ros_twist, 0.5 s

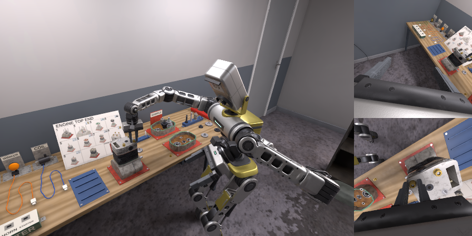R 566 -169 235, 0 0 -100, 99 15 0, 23. L 404 347 422, 80 -17 -58, -21 -98 1, 110. Base. Camera 612 797 893, -27 -84 -47, -96 29 4

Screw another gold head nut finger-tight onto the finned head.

right_twist: {linear: {x: 0.000, y: 0.001, z: 0.001}, angular: {x: 0.00, y: 0.00, z: 0.09}}
right_gripper: {position: 0.000}
left_twist: {linear: {x: 0.000, y: 0.000, z: 0.000}, angular: {x: 0.00, y: 0.00, z: 0.00}}
left_gripper: {position: 0.110}
cmd_vel: {linear: {x: 0.000, y: 0.000}, angular: {z: 0.000}}
